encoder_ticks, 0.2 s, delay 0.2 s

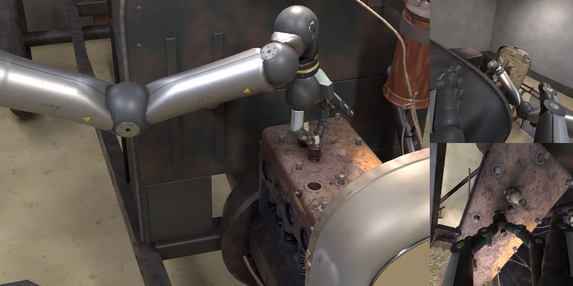R joints 59 -4 23 61 -53 -114 5, 740 -260 108, 21 1 -98, 83 53 18, 11, tips 0 -14 144, 23 89 140, 0 14 147, -23 88 141. L joints 75 49 -22 138 -61 -6 -141, 464 35 485, 54 -84 -11, -82 -55 16, 126, tips 0 76 145, 23 -74 147, 0 -74 147, -23 -74 147. Torso joints 647. Camera 291 -1276 782, 20 82 -53, 97 -25 -1
2724,2006,2310,2738,1444,754,2103,11,0,-14,144,23,89,140,0,14,147,-23,88,141,2896,2609,1794,3613,1352,1977,448,126,0,76,145,23,-74,147,0,-74,147,-23,-74,147,647

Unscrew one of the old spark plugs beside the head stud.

2678,2029,2198,2805,1710,784,2486,16,0,-17,143,23,89,140,0,16,146,-23,90,140,2896,2608,1793,3612,1352,1977,446,126,0,76,145,23,-74,147,0,-74,147,-23,-74,147,647
